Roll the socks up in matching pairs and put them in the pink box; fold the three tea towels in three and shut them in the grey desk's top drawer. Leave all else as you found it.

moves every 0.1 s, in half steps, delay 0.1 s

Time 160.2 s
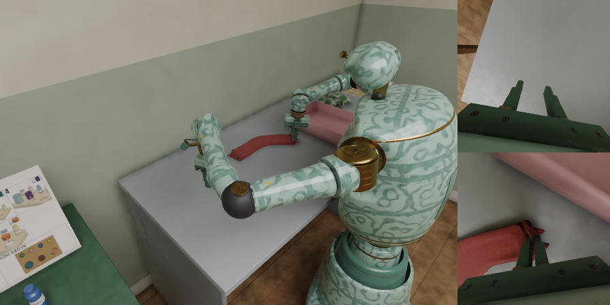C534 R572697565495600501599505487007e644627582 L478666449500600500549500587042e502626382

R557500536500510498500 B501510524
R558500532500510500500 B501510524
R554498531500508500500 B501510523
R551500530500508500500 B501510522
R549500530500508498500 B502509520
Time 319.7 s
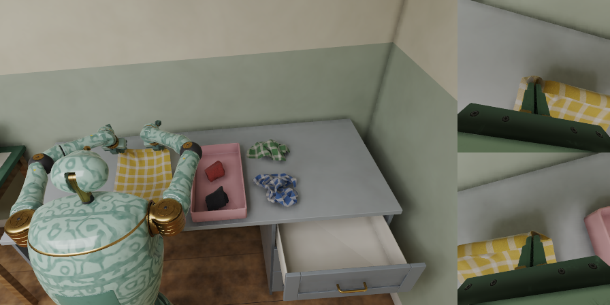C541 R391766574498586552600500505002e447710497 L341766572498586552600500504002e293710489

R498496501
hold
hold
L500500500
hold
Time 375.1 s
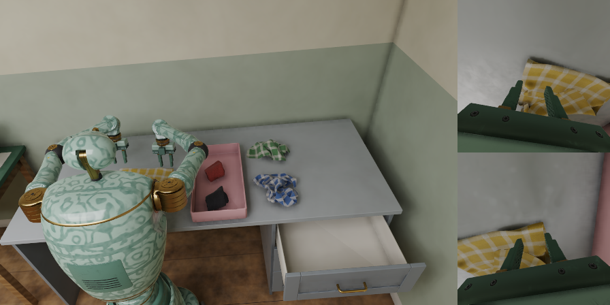C541 R398785558498597476600500493043e450729519 L339778559500597475600500499045e296722515

R499520498 L498568510
R500514500 L501544506
hold
hold
L499500498
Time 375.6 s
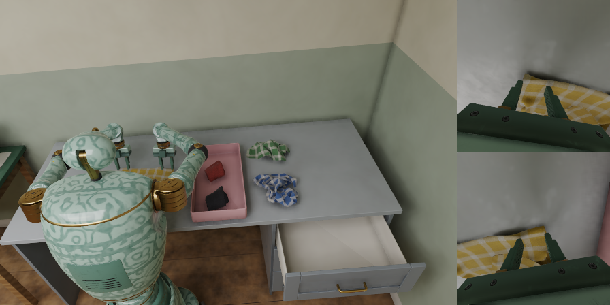C541 R397788557498597476600500493043e449731519 L339787561500597476600500499045e299727514

hold
R499506498 L499506498
R499512498 L501512497
R497516499 L501516497
R497514499 L502514499
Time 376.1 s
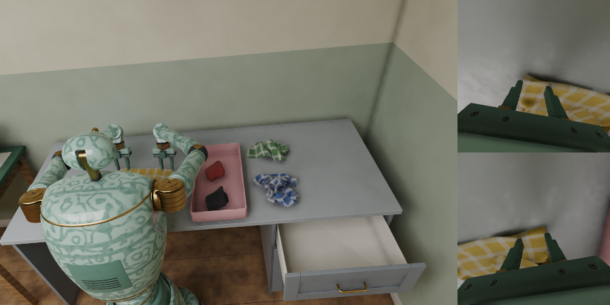C541 R397790557498597476600500493043e449732518 L339790561500597476600500499045e299729514

R499508498 L502508499
hold
hold
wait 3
R499502498 L501502497
R499504498 L501504497
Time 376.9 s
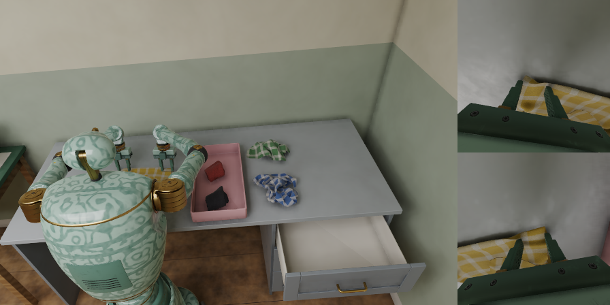C541 R397791557498597476600501493043e449733518 L339791561500597476600500499044e299729514

R499506498 L501506497
R501506497500500500495 L499506498500500500494
R499504498 L502506499
R496504500500500500495 L504506498500500500493
R494504501 L505504497
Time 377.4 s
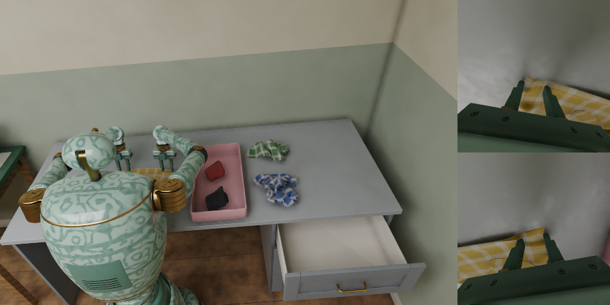C541 R396792557498597476600501493034e448734518 L340792561500597477600500499033e299730514

R493506499500500500494 L505504497498500501494
R493506499 L508506498
R493504499500500500494 L506506499500500500495
R493504499 L506504499
R493506499500500500494 L504506500500500500494
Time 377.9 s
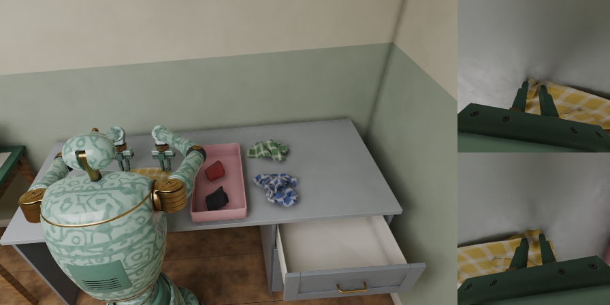C541 R395792557498597476600500493022e447734518 L341792560500597476600500499023e301730514

R493504499 L506506499
R493504499500500500494 L506504499500500500494
R493506499 L506504499
R493506499498500501496 L506506499499500498496
R493506499 L506506499
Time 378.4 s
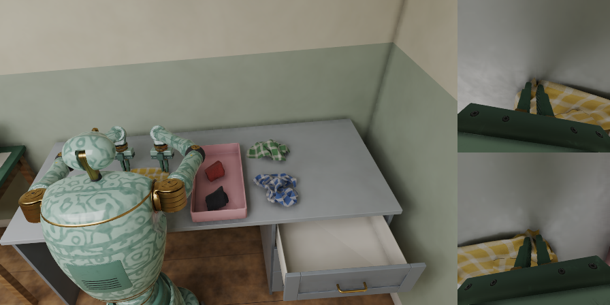C541 R393792557498597476600500493006e446733519 L343792560500597477600500499007e301730514

R493506499 L506506499
R493506499500500500500 L508504498
R493506499 L508506498
hold
R497504499 L502504499
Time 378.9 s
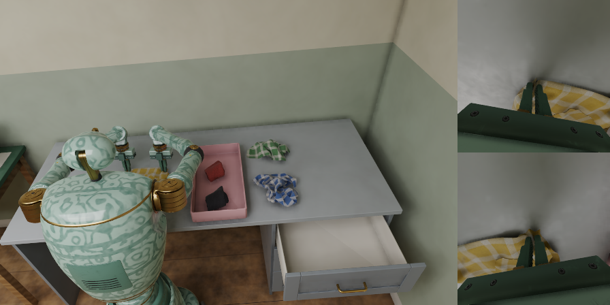C541 R392792557498597476600500493006e444733519 L344792560500597476600500499007e303730515

hold
R497504499500500500495
hold
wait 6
R501486502 L501484502501506502500
R500464504504500500500 L500462504505510502500
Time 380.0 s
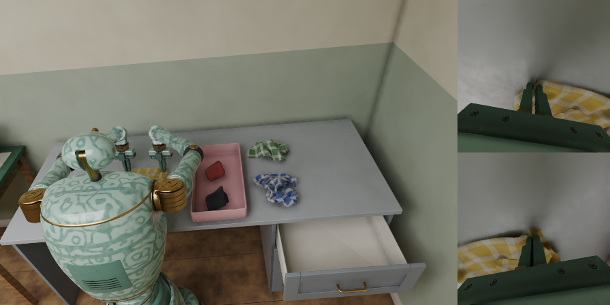C541 R392792557498597476600500493002e444733519 L344792560500597476600500499007e303730515

R500436509515498499500 L499438507513508500495
R497420513524496499500 L499422507522500500500
R499414516529496499500 L500414509529496499500
R500416518529496499500 L499414512529496499500
R500416518529496499500 L499416512528496497500
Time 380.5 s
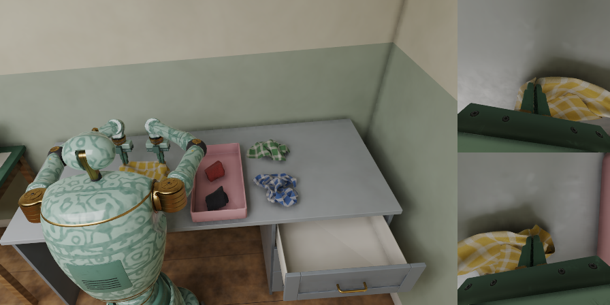C541 R392776560499600491600500495002e449725520 L344776562499600491600501496004e295721515

R498416519529496499500 L499416512528496497500
R496420520526496498500 L498420514527496500500
R496424524524496499500 L496426518525496501500
R496428529522498500500e500472500 L496428522524496499500
R496428529525498501500 L496428522524498499500
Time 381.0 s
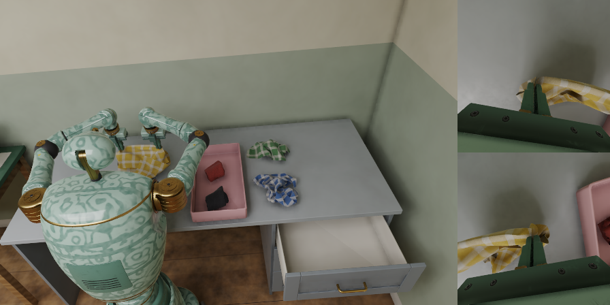C541 R391753566500599517600500499002e453712520 L343753567500598518600501500004e287708512

R496428527525496501500 L497426521523498502500
R496426527525496501500 L495426521523496502500
R496428527524496499500 L496428520524496499500
R494428528524496499500 L496430522524496499500
R495432525522496500500 L496434522522496500500
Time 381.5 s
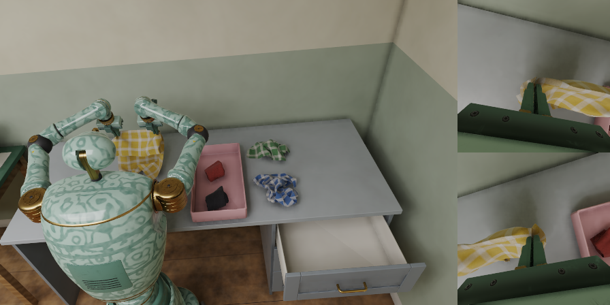C541 R390737573499593536600500502002e452706520 L343737572499593536600500502004e285701511

R496440524519498502500 L497438521519498502500
R496442524516498501500 L497442521516498501500
R496444524516498501500 L497444521516498501500
R496442524516498501500 L496444522518498500500
R497446521516498501500 L496446520516498501500
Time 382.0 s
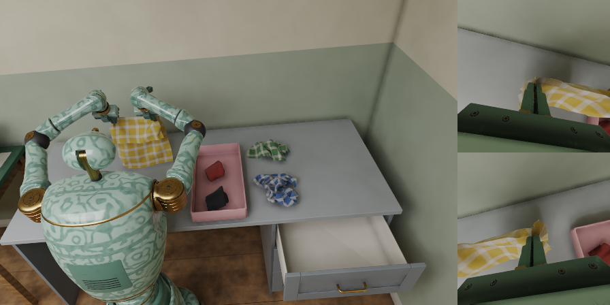C541 R389721580498586551600500504002e450699519 L342721578498586551600500504004e286695510

R498464514512500501500 L497464513
L499486503504500500500
hold
hold
hold
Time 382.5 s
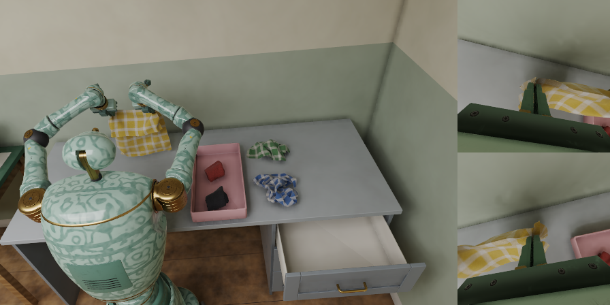C541 R389713583497582557600500504002e449697519 L341713581497582557600500505004e287693510

hold
hold
hold
hold
hold
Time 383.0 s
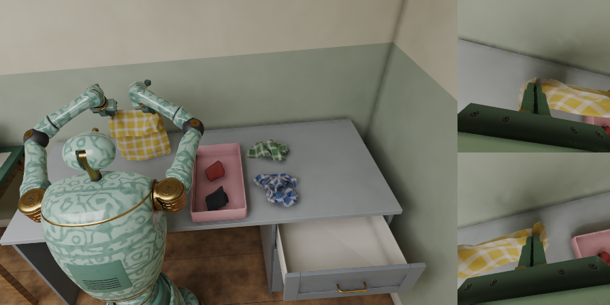C541 R389714583497582557600500504002e449697519 L341714581497582557600500505004e287693510

hold
hold
hold
hold
hold
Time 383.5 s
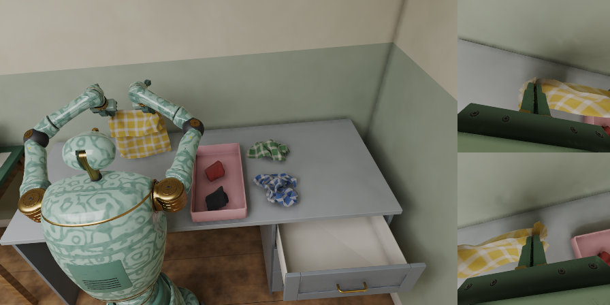C541 R389714583497582557600500504002e449697519 L341714581497582557600500505004e287693510

hold
hold
hold
hold
hold
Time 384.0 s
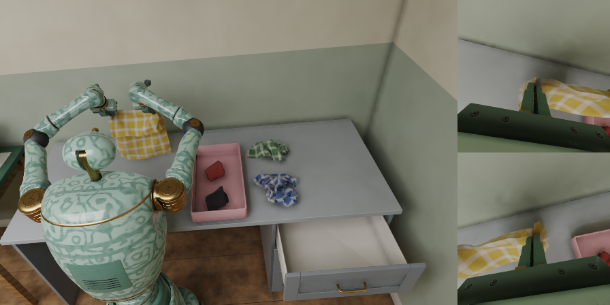C541 R389714583497582557600500504002e449697519 L341714581497582557600500505004e287693510

hold
hold
hold
hold
hold
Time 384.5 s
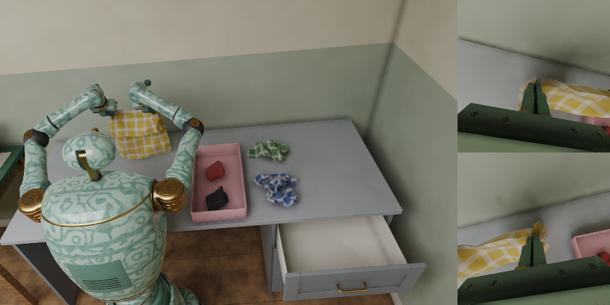C541 R389714583497582557600500504002e449697519 L341714581497582557600500505004e287693510

hold
hold
hold
hold
hold
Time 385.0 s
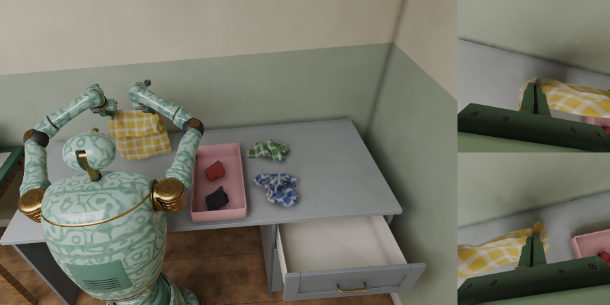C541 R389714583497582557600500504002e449697519 L341714581497582557600500505004e287693510

hold
hold
hold
hold
hold
hold
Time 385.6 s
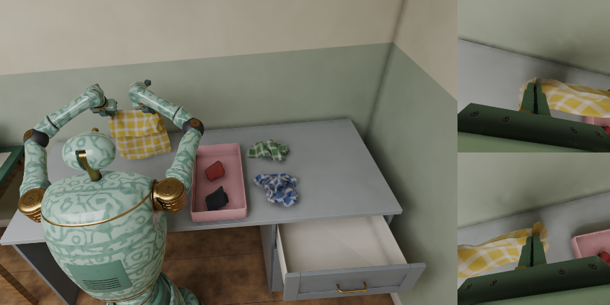C541 R389714583497582557600500504002e449697519 L341714581497582557600500505004e287693510

hold
hold
hold
R501522479500498500500e513516500 L502524481
R502548459e529530499 L503548461e471526496
R503560447 L503560447
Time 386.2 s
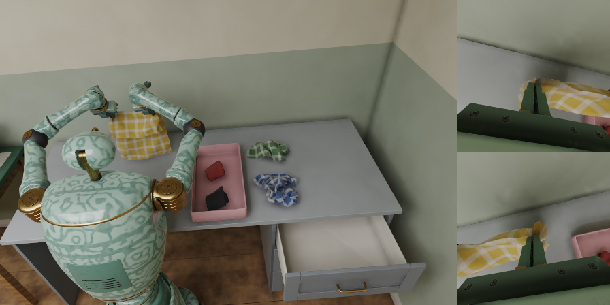C541 R389718579497582558600500505002e452700519 L341718577497582558600500505004e284695509

R504562445499500498500 L504560445
R503560443 L503560443498500501500
R502560441 L502560441
R502560441 L503560443
R502560441 L503560443
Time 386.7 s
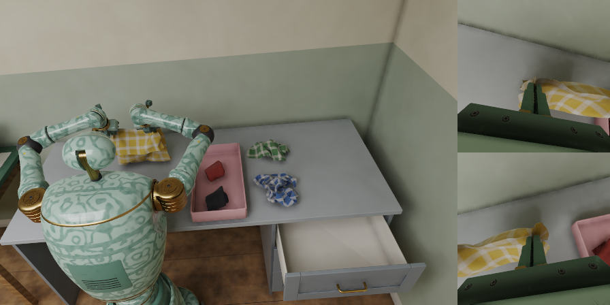C541 R390733567498582558600500505002e459705518 L342733564497582558600500505004e277700507

R503560443 L503560443
R503560443 L504560442
R503560443 L504560442
R504560440e512530496 L504560442
R502558436498500501500e507530496 L503556438497500499500
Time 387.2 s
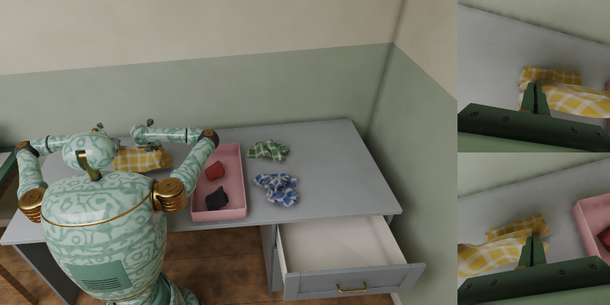C541 R390748552498582558600500505002e464711516 L343749550497582558600500505004e273705506

R503556434496500500500e505524497 L503556434496500500500
R504554431493500499500 L503554429494500501500
R503554429 L504556431494500501500
R504554431494498501500 L504556431
R504554431493498499500 L504554431495500498500
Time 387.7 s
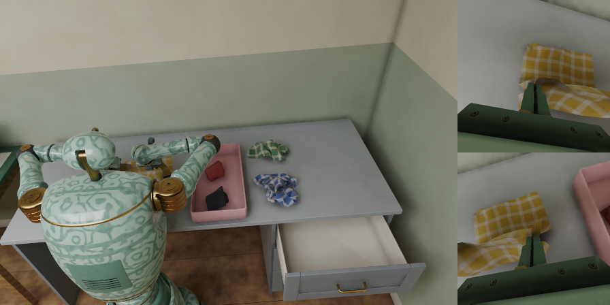C541 R391763535498584555600500505002e464717516 L344763533497584554600500505004e273710506

R503550438490500498500 L504548437490500498500
R501546444488500499500 L504546445487500500500
R503544447485500501500 L503544447485500501500e509530504
R503544447484500499500 L503544447484500499500
R503542447484500499500 L504542449484500499500
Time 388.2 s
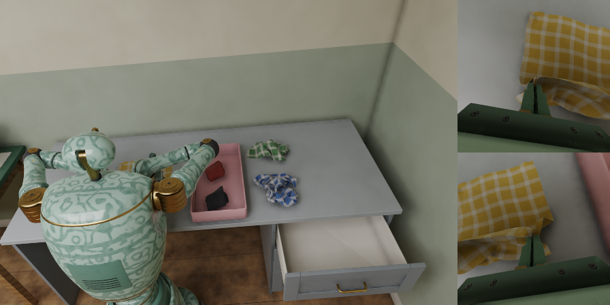C541 R392776520498589546600500505002e463723516 L344776517498589546600500505004e275717507

R501542448486500498500 L504542449486500498500
R503542447485500501500e493536495 L503542447487500500500
R503540452487500500500e495538494 L502540450487500500500
R503524470491500500500 L500524469491500500500
R500508487 L501508488
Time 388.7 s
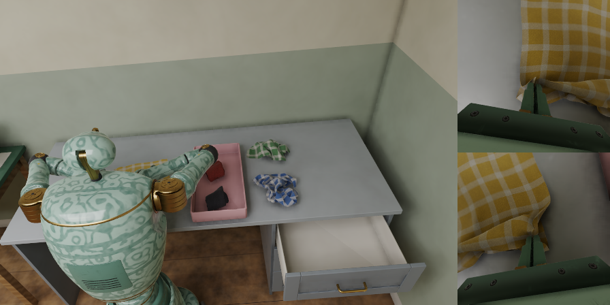C541 R392787507498594535600500505002e461731515 L345787505498594535600500504004e277725508

hold
R500500500
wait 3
R500500500
L500500500
hold
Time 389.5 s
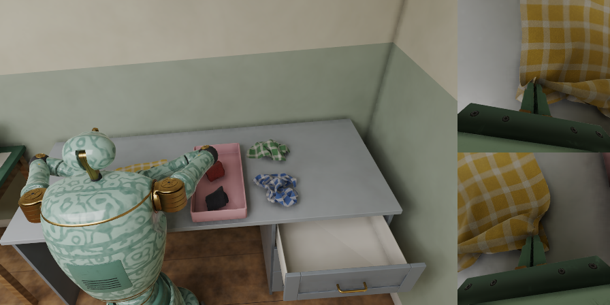C541 R392787507498594534600500505002e461732515 L345787505498594534600500504004e278726508

hold
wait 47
R500466518504500500500 L497466517504500500500
R499432534509500500500 L496432533509500500500
R498416541512500501500 L496414542512498501500
R499420543512500501500 L496420545512498501500
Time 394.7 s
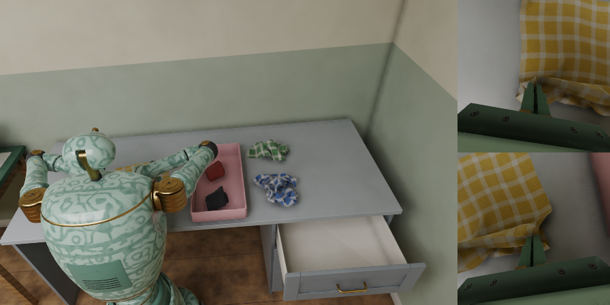C541 R392777512498592539600500505002e461722517 L344776510498592539600500505004e276716508

R498432555513500500500e511458499 L496432554512500501500
R497446566513500500500 L496446564512500501500
R497454571513500500500 L496454572512500501500
R498454572513500500500 L496456573513500500500e487494493
R496454572513500500500 L496454572513500500500e493498495
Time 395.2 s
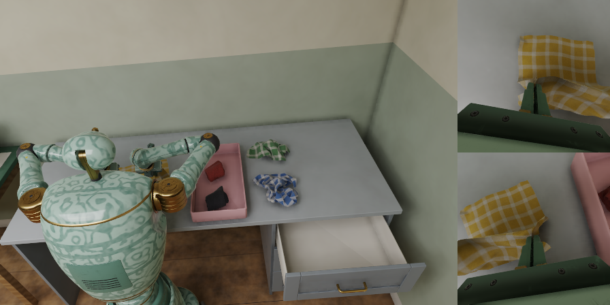C541 R392762529498587549600500505002e464715516 L343762527498588548600500505004e273708506

R496454572512500501500 L496454572513500500500
R497454571514500502500 L497454571513500500500
R497456571514500502500 L497456571513500500500
R498470572512500501500e498514501 L496468572512500501500
R496486573509500500500 L496484573512500501500
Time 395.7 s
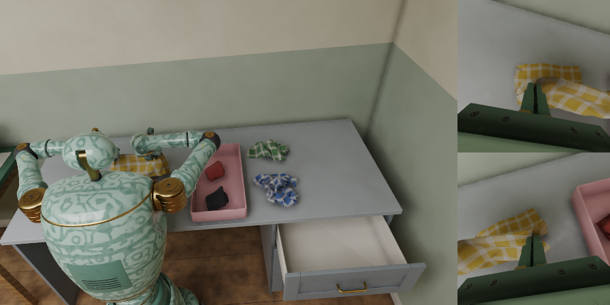C541 R391751547498582557600500505002e465714516 L342751545497582557600500505004e272708505

R497494575510500502500 L496494573509500500500
R496494573512500501500 L496494573509500500500
R496492573512498501500 L496494573511500499500
R496494572509498500500 L496494573512500501500
R496494573509500500500 L496494573510500502500
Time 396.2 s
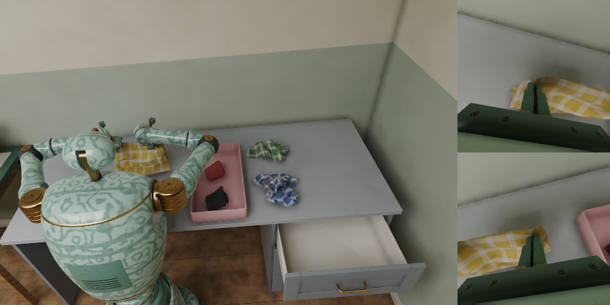C541 R390750565497578563600500505002e463718517 L342750563497578563600500505004e274711507

R496500567510500502500 L497500566509500500500
R496528538 L498530537
R499560503 L499560503
R502564468 L502564468
R503548447 L504550446
